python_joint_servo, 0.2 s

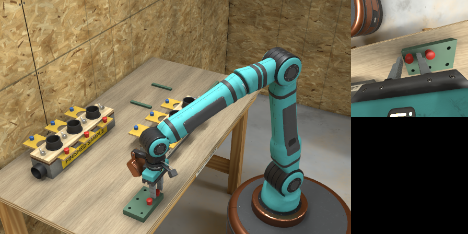R joints -54 6 105 0 69 58, 440 518 46, -1 0 -100, 7 100 0, 38. Base. Camera -120 1549 1157, 35 -75 -56, -91 -42 -1
arm.servo_j([-0.938, 0.113, 1.824, 0.005, 1.207, 1.010])
arm.gripper.move(0.038)
base.move(0.000, 0.000, 0.000)

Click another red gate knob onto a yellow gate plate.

arm.servo_j([-0.938, 0.112, 1.824, 0.006, 1.208, 1.010])
arm.gripper.move(0.000)
